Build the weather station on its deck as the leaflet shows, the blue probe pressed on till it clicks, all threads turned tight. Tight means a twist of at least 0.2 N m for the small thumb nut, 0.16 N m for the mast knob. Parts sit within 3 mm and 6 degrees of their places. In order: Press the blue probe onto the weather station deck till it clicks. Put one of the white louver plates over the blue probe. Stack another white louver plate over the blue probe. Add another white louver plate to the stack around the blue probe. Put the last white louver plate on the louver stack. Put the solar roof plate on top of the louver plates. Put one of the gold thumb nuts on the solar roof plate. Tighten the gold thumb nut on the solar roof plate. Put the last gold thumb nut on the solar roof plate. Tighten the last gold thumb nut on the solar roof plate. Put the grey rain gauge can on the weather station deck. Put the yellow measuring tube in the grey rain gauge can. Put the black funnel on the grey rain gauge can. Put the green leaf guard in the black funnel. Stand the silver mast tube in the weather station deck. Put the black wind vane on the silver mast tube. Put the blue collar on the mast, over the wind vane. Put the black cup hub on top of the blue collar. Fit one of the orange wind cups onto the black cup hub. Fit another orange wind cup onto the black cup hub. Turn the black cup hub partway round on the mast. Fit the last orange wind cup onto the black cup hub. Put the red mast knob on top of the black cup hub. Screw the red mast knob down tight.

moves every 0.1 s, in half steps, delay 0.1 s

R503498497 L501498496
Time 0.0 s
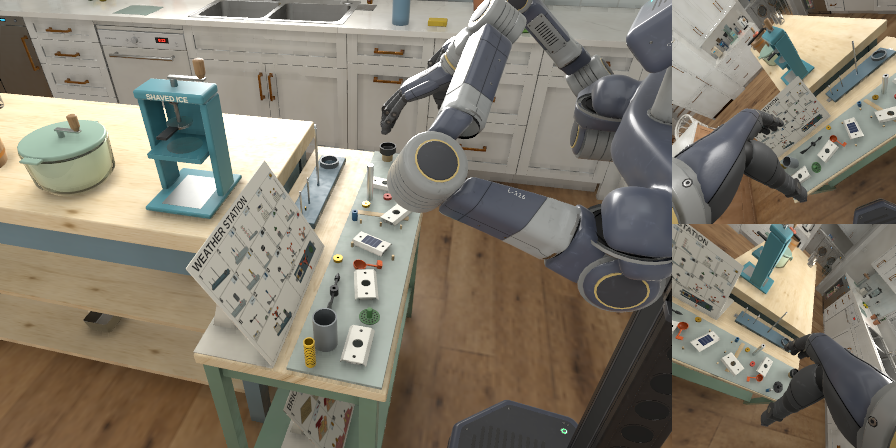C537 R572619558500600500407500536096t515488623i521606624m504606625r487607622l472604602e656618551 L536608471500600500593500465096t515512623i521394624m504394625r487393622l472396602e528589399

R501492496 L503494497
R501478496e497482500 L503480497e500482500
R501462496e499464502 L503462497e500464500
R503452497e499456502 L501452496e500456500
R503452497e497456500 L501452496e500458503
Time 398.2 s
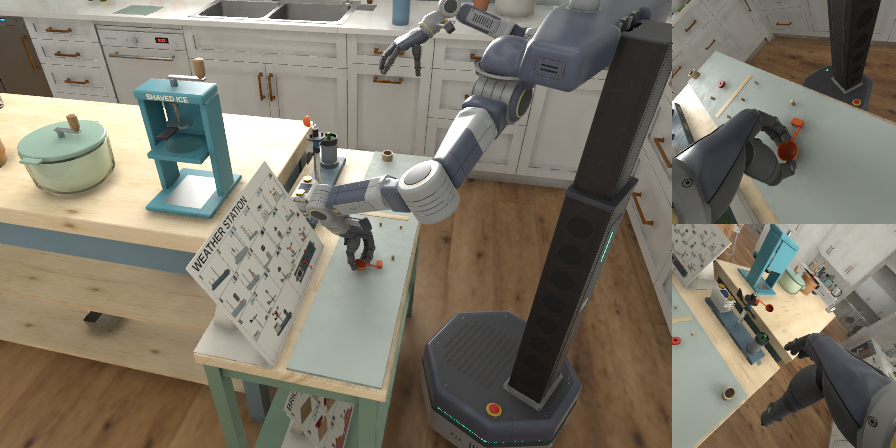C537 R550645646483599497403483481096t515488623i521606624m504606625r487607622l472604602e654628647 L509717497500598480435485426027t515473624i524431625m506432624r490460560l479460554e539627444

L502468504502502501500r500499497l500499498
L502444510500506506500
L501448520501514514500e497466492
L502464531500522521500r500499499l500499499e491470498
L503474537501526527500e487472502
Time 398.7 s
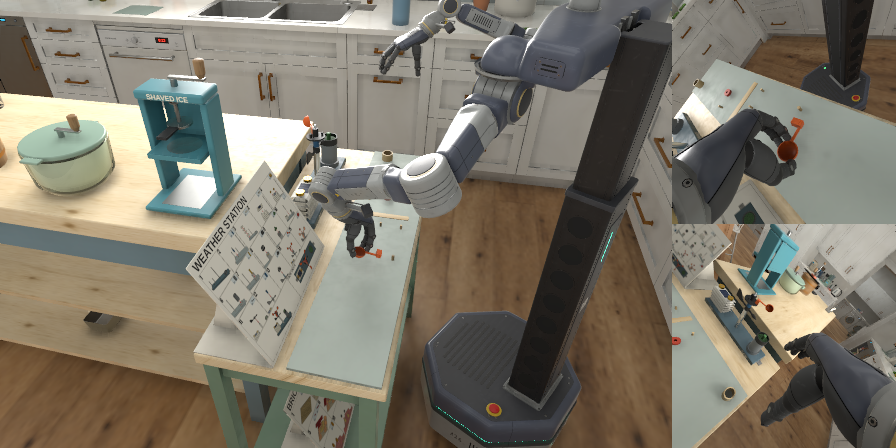C537 R550645646483599497403483481096t515488623i521606624m504606625r487607622l472604602e654628647 L509707500492598481431481431027t515474624i524431625m506432625r490459557l478459552e539622443

L503476539501526527500e489480504
L503476537501526527500t501482495m500507498r500499499e488480505
L503476537501526527500e485478508
L503478537501528527500e486480507
L501478538501528527500e484488513
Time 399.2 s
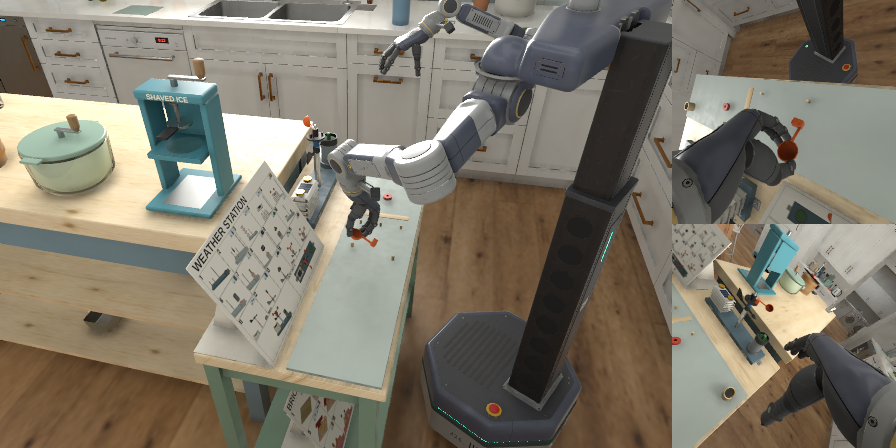C537 R550645646483599497403483481096t515488623i521606624m504606625r487607622l472604602e654628648 L508701511463592487423462449027t514473624i524431625m506432625r490458556l478459551e536616443

L501478538501526527500e483488514
L501476538502526528500
L501476535501526527500
L501478535501526527500
L501478535501528527500
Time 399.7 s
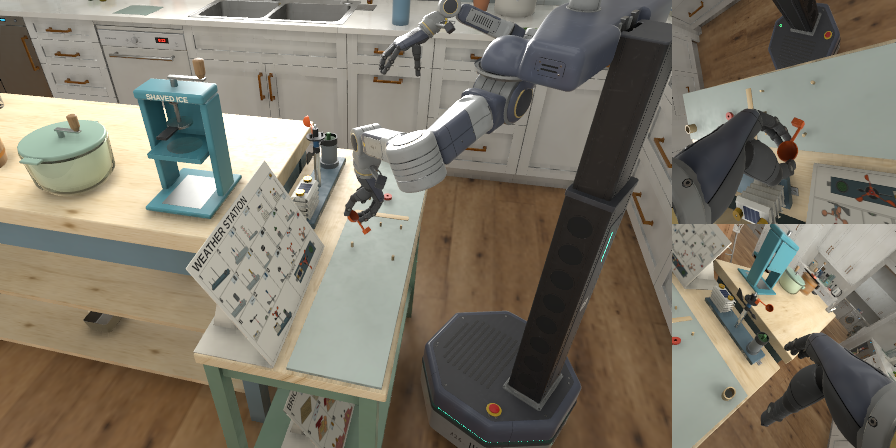C537 R550645646483599497403483481096t515488623i521606624m504606625r487607622l472604602e654628647 L507694522439579500425442469027t514473624i524431625m506432625r490458556l478459551e532612446

L501478535501528527500
L501478535501526527500
L501478535501526527500
L498478536501526527500
L498480536501526527500
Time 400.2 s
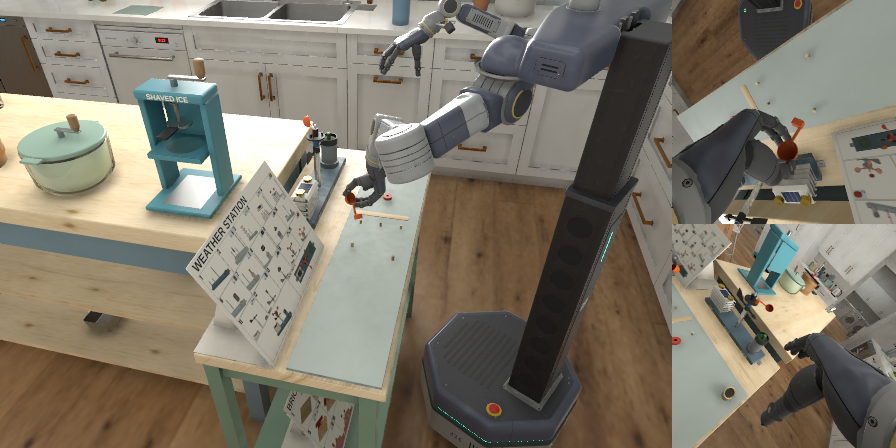C537 R550645646483599497403483481096t515488623i521606624m504606625r487607622l472604602e654628647 L506688532423561518436424487027t514473624i524431625m506432625r490458556l478459551e528610451

L500480534499528528500t503482496r499499500
L500478534499528528500
L498478536501526527500
L498480536501526527500
L497480534501526527500
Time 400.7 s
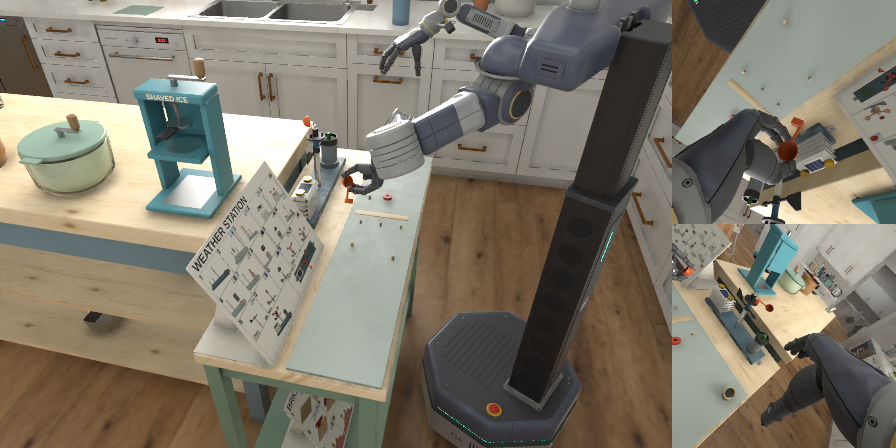C537 R550645646483599497403483481096t515488623i521606624m504606625r487607622l472604602e655628647 L504681543417540539456410501027t514473624i524431625m506432625r490457556l478458551e524611456

L497480534501528527500
L497478534501528527500
L497478534501526527500
L497478534501526527500
L494478534501526527500
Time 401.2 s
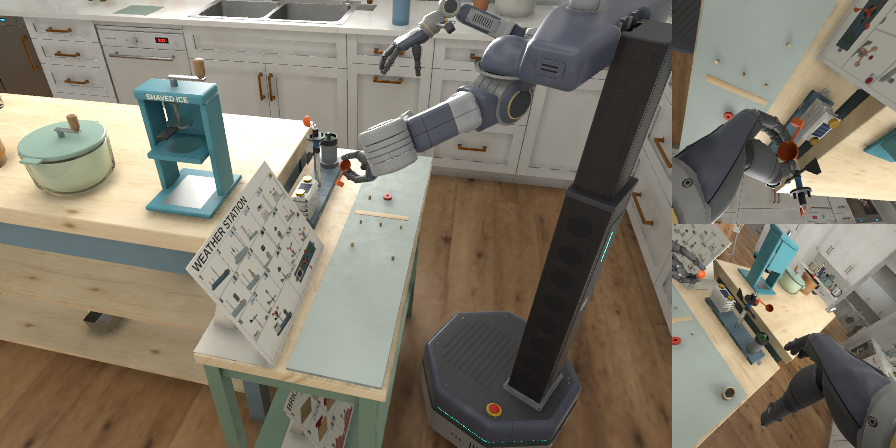C537 R550645646483599497403483481096t515488623i521606624m504606625r487607622l472604602e655628647 L503675554422520560482402508027t514473624i524431625m506432625r490457556l478458551e521612460

L494480534501526527500
L494480534501528527500
L494478534501528527500
L494478534501526527500
L496478536501526527500
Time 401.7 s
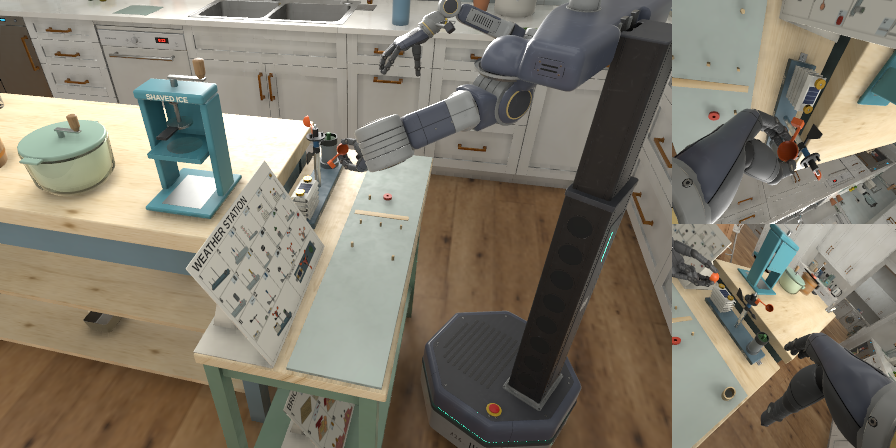C537 R550645646483599497403483481096t515488623i521606624m504606625r487607622l472604602e655628647 L501669565438501578510401509027t514473624i524431625m506432625r490457556l478458551e519611463

L494478534501526527500
L494478534501528527500
L493478536499528528500
L493478536501526527500
L493480536501526527500
